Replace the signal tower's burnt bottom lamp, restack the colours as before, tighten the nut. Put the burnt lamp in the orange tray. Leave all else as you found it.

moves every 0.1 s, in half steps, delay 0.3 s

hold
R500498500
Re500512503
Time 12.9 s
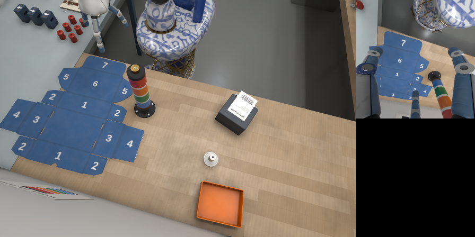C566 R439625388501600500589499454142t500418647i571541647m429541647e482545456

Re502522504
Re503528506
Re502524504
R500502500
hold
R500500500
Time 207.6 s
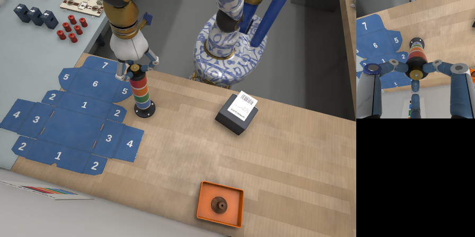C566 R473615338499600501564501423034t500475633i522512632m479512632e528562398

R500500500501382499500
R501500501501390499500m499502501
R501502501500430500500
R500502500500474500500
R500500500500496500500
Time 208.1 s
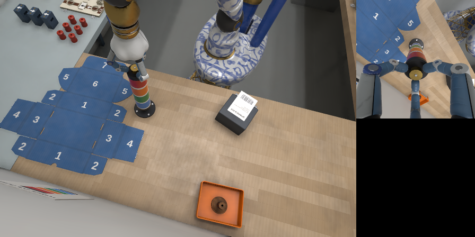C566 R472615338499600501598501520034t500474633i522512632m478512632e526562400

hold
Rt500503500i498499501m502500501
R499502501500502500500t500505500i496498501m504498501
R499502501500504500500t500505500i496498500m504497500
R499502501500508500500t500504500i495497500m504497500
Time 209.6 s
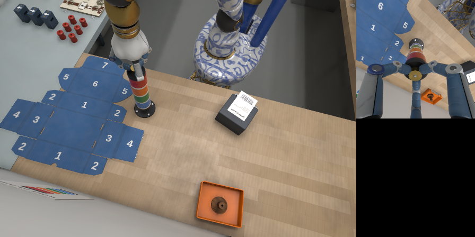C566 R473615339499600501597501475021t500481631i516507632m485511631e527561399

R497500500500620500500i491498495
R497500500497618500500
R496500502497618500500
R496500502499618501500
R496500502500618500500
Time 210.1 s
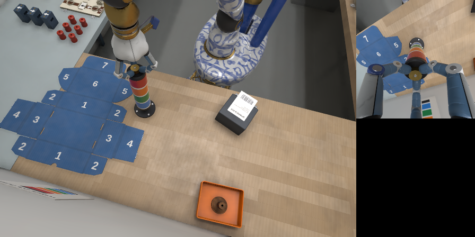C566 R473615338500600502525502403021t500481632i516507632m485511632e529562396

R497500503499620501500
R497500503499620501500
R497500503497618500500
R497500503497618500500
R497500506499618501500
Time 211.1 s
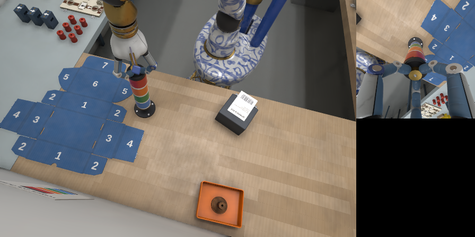C566 R473615338501600499405501531021t500481632i516507632m485511631e533562393

R500500503499618501500
R500500503499618501500
R500500503499620501500
R500500503499610501500
R499500501500570500500
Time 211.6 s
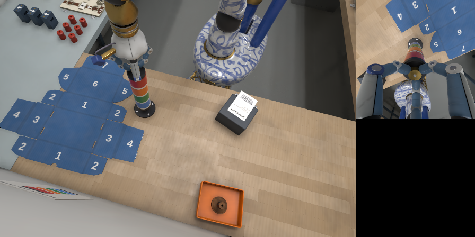C566 R472615338500600499481501598021t500481632i516507632m485511631e536562390

hold
R500500500500504500500
hold
Rt500504498i494499497m506495496
R500500500500498500500t500501499i498500499m502498499
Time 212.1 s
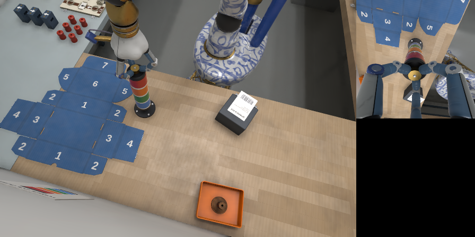C566 R473615338499600500553501585021t500481632i515507632m484511632e538562388

R500498500500494500500t500499500i501500500m499500500
R500498500500482500500t500499500i501501500m499501500
R500498500500464500500t500498500i501501500m499501500
R499498501500430500500t500498500i502501500m498501500
R499498501500400500500t500496500i503502500m497502500
R500500500500386500500t500497500
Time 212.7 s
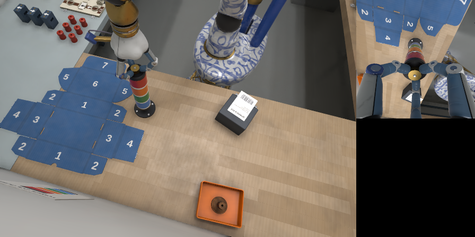C566 R473615338499600499548501588024t500479632i516508632m483511632e538562388

R500500500500382500500i503503500m498501500
R500500500500382500500
R500500500501382499500i502502500m499500500
R500500500501382499500
R500500500500382500500
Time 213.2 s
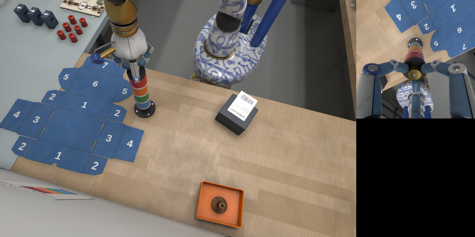C566 R472615338500600499464501593031t500475632i520510632m480513632e535562391

R500498500500382500500m499500501
R500498500501382499500
R499500499503382500500
R500502500501382499500
R500500500501382499500
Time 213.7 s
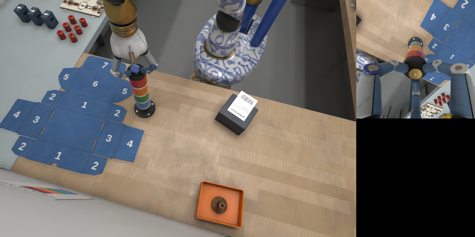C566 R473615339501600499401501512034t500475632i521512632m479513632e533561393

R500500500501382499500
R501500499500382500500
R500500500500382500500
R500500500503382500500
R501500499503384500500
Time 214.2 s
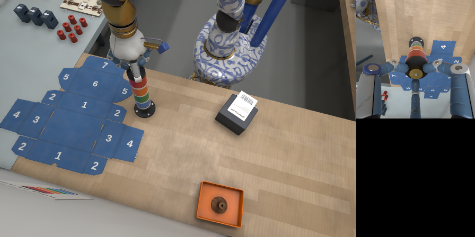C566 R472615339501600501443502418034t500475632i521512632m478512633e530562395

R500500500501382499500
R500500500501382499500
R500502500501382499500
R500502500503382500500
R500500500503382500500
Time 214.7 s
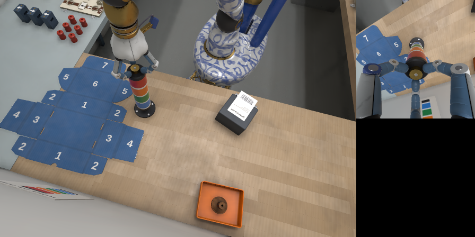C566 R473615339500600501545501411034t500475632i521512632m478513633e528562397

R500500500501382499500
R500502500501382499500
R500502500500390500500
R500500500500430500500
hold
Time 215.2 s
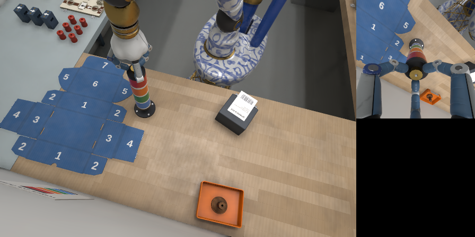C566 R472615338499600501600501498034t500475632i521512632m478512632e526562400

R500500500500496500500
hold
Rm500501501
Rt500503501i498499501m502500501
R501502501501502501500t500505500i496498500m504498500
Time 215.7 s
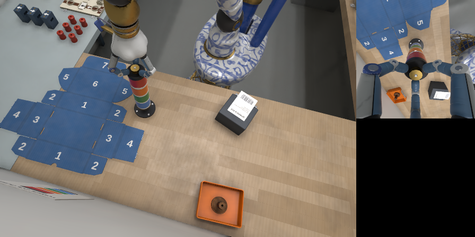C566 R472615338499600500587501549034t500475632i521512632m478512632e525561401

R501502501501504501500
R499504501500506500500t500504500i496497500m504498500
R499504501500506500500t500503500i496498500m504498500
R499504501500506500500t500498500i496498500m499500501
R500504500500510500500t500502498i495497497m504497498
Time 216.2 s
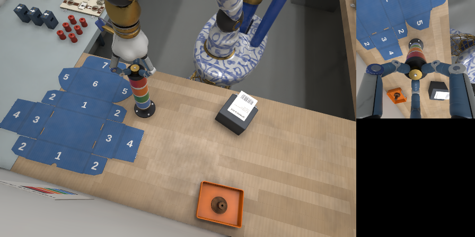C566 R473615338498600500588502548027t500479632i519511632m481511632e526561401

R500504500500522500500t500511492i485492489m515491489
R499504499500538500500t500519487i477487479m524486480
R499502499500570500500t500519487i475486477m525485478
R497500500499602501500i475487477
R499500501499620501500
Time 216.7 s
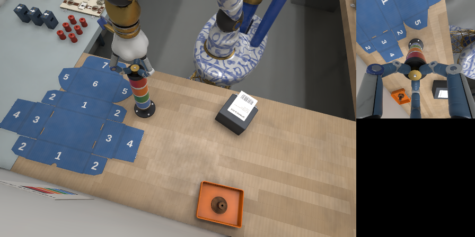C566 R473615339499600500592501538021t500481631i515508631m484510631e526561401

R499500501499624501500i473488476m522483478
R499502501499626501500
R497502503499624501500
R497500503497624500500i473489477
R497500503499624501500
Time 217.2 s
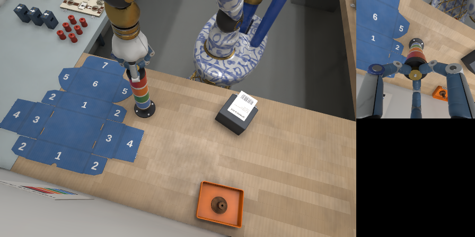C566 R473615338499600501588501453020t500482631i516507631m486511631e527561399

R497500503499624501500
R497502503499622501500
R497502503499620501500
R497502503500618500500i473489477m522482477
R497500503500614500500
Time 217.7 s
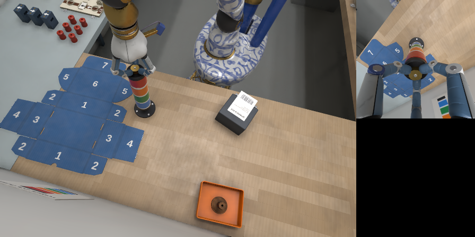C566 R473615338501600501495501400020t500482632i516507631m486511631e529562396

R497500503499610501500
R499502504500604503500
R499502504499600501500t500518486i472490476m521481477
R499502504500598500500
R499502504500594500500
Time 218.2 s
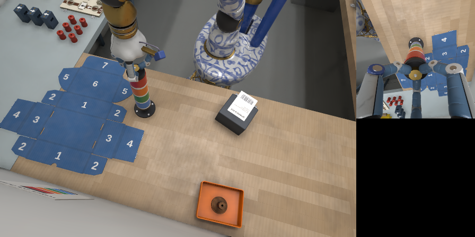C566 R473615338502600500411502454020t500482631i516507632m486511631e531562394

R499502504500590500500
R499500504500586500500
R499500504500572500500i472492476
R499500504501554501500
R499500504500530500500
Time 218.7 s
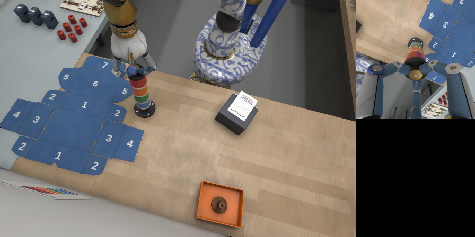C566 R473615338501600499407502538020t500482631i517507632m486511631e533562393

R499500504500512500500
hold
Ri471493476m520480477
R499500504500506500500
R499500504500532500500
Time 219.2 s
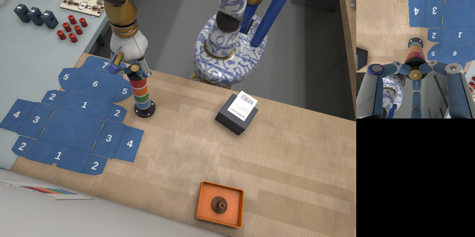C566 R473615338501600498429502570020t500482631i517507632m486511631e534562392

R499500504500560500500
R499500504500576500500
R499500504500580500500
R499500504499578501500
R499500504499574501500i470494475m520479476
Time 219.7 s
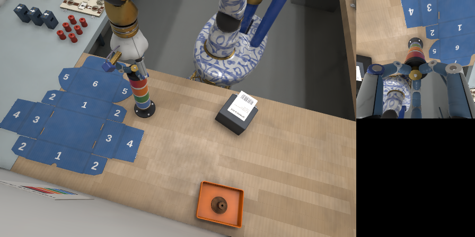C566 R473615338500600499445501584020t500482631i516507632m486511631e535562392

R497500503500548500500
R497500503500520500500
hold
hold
R499500504500526500500
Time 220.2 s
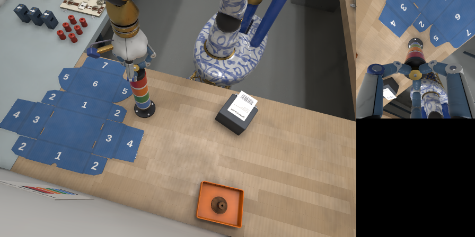C566 R473615338499600499503501600020t500482632i516507632m486511631e537562390

R499500504500548500500
R497500503500558500500t501519486i470495475m520478476
R497500503500560500500
R499500504499560501500
R499500504499556501500
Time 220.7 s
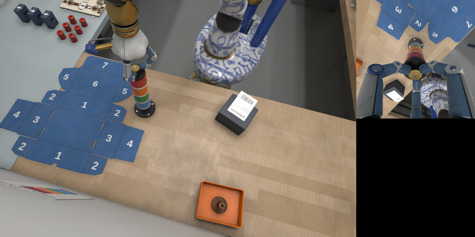C566 R473615338499600499520501598020t500482632i516507632m486511631e537562389

R497500503500538500500
hold
hold
Rt501518486i470496475m519477476
Rt501514490i475494481m518482481
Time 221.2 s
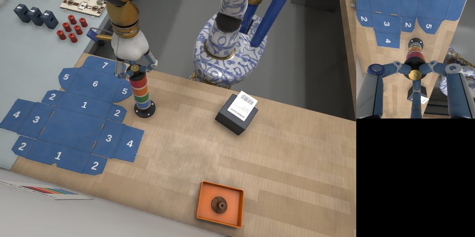C566 R473615338499600499561501580020t500482632i516507632m486511631e538562388

Rt500505497i491498495m506493495
Rt500499500i500500501m501500500
Rt500499500i501501500m499501500
Rt500498500i502501500m499501500
R499502501t500498500i502502500m498501500
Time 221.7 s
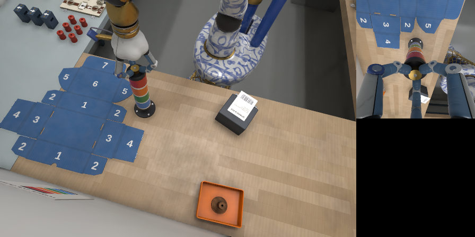C566 R473615338499600499562501579020t500482632i516507632m486511631e538563388

Rt500495500i505504500m495502500
Rt500488502i510508501m488505501
Rt500482505i517512507m481509508
Rt500476511i522514513m475512515
Rt500473512i520512513m474513514
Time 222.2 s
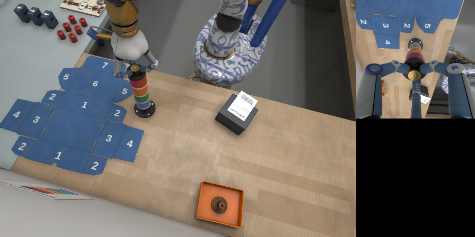C566 R472615339499600499563501578027t500478632i518509632m483513631e538562388

Rt500489508i509505507m471515513
Rt500501504i501501503m495503503
Rm506497501
Rt500504500m509495499
Rt500501500i499499500m506497499
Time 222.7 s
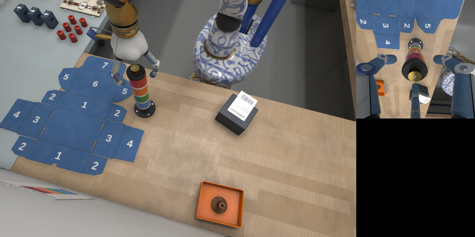C566 R472616338499600499563501578091t500447645i544525646m451527646e538563388

hold
hold
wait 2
R500496500
R501476501
R503454503
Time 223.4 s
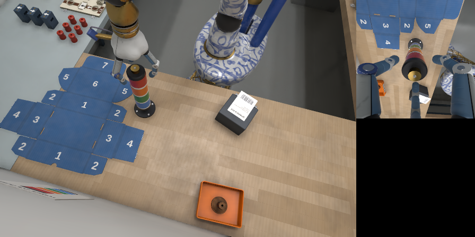C566 R472616339499600499563501578080t500452647i542524647m458524646e538562388

R512446511
R526450525
R547464547
R564480566
R575488575
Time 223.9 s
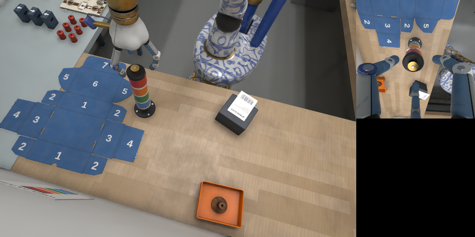C566 R474607340499600499563501578080t500452647i542524647m458524646e538562389

R573488574
R551492551
R526496527
R515498514
R515498514
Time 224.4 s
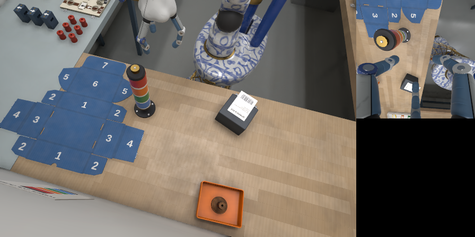C566 R491601357498600499563502578080t500452647i542524647m458524646e551552411

R513498515e510498512
R507500510e509500505
Re506500500
hold
hold
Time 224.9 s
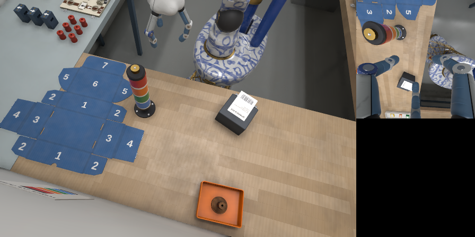C566 R495601361498600499563502578080t500452647i542524647m458524646e553550419

hold
hold
hold
hold
hold
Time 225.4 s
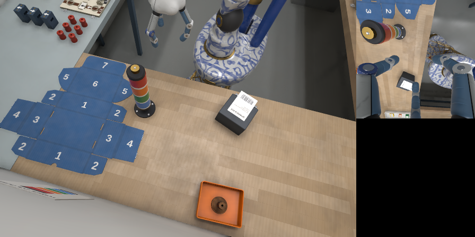C566 R495601362498600500563501578080t500452647i542524647m458524646e554550419

hold
hold
hold
hold
hold
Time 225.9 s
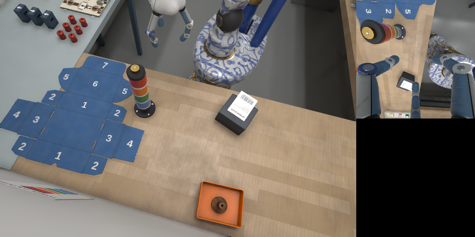C566 R495601362498600500563501578080t500452647i542524647m458524646e554550419

done
